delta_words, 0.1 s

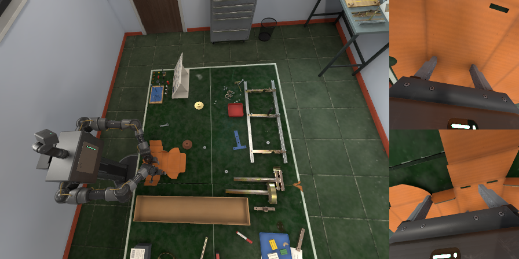R -497 1537 176, 0 100 0, -100 0 2, 110. L -565 1567 278, 0 98 -17, 100 0 -3, 79. Base. Camera 1584, -10 93 37, 99 10 0

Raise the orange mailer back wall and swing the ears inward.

R left 11 up 12 tipleft 4 L down 12 tipaway 0 open 1 B500500500
